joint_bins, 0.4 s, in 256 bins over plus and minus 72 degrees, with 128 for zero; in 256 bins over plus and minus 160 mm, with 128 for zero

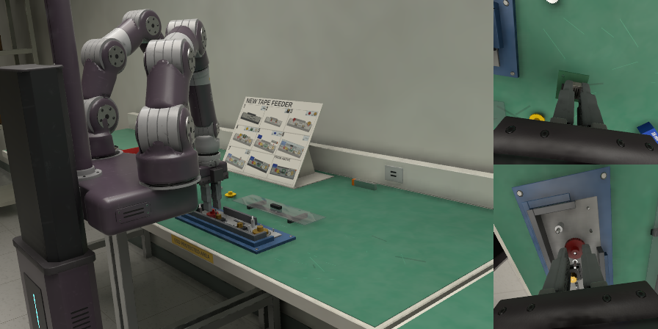R joints -44 31 32 98 0 20 133, 325 63 45, 0 0 -100, 100 1 0, 21. L joints 16 22 29 113 0 16 -16, 359 276 75, -1 0 -100, 0 100 0, 12. Torso joints 728. Base. Camera -484 -1183 527, 58 77 -24, 79 -61 -6

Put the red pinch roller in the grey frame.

147 119 128 135 129 130 114 120 111 124 129 133 128 126 116 3 128 128 128 128
